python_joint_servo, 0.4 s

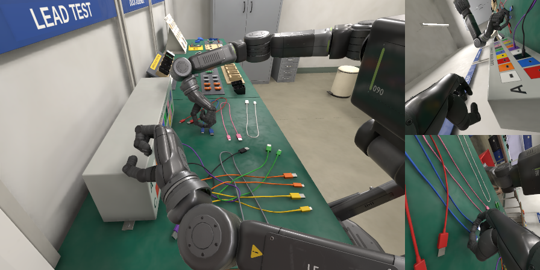R joints 89 29 -93 51 121 -97 -160, 554 -196 10, 18 38 -91, -98 14 -14, 0, tips 18 43 107, 20 55 108, 7 45 63, -10 43 56, -22 42 51. L joints 87 46 -94 73 30 35 -10, 694 152 193, 91 -40 -13, 32 86 -41, 9, tips 18 -30 107, 18 -64 108, 6 -44 74, -10 -41 66, -21 -39 59. Torso joints 221. Base. Camera 570 463 431, -2 -83 -56, -100 4 -2
right.servo_j([1.556, 0.510, -1.624, 0.893, 2.119, -1.700, -2.785])
right.gripper.move(0.000)
right.move_thumb(0.018, 0.043, 0.107)
right.move_index(0.020, 0.055, 0.108)
right.move_middle(0.007, 0.045, 0.063)
right.move_ring(-0.010, 0.043, 0.056)
right.move_little(-0.022, 0.042, 0.051)
left.servo_j([1.516, 0.802, -1.633, 1.281, 0.521, 0.619, -0.181])
left.gripper.move(0.009)
left.move_thumb(0.018, -0.030, 0.107)
left.move_index(0.018, -0.064, 0.108)
left.move_middle(0.006, -0.044, 0.074)
left.move_ring(-0.010, -0.041, 0.066)
left.move_little(-0.021, -0.039, 0.059)
torso.move(0.221)
base.move(0.000, 0.000, 0.000)

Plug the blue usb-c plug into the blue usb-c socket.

right.servo_j([1.587, 0.521, -1.617, 0.914, 2.130, -1.722, -2.760])
right.move_thumb(0.018, 0.048, 0.104)
right.move_index(0.020, 0.050, 0.106)
right.move_middle(0.006, 0.044, 0.063)
right.move_ring(-0.010, 0.044, 0.056)
right.move_little(-0.021, 0.041, 0.051)
left.servo_j([1.515, 0.803, -1.632, 1.282, 0.522, 0.618, -0.182])
left.move_thumb(0.018, -0.030, 0.106)
left.move_index(0.018, -0.063, 0.107)
left.move_ring(-0.010, -0.041, 0.065)
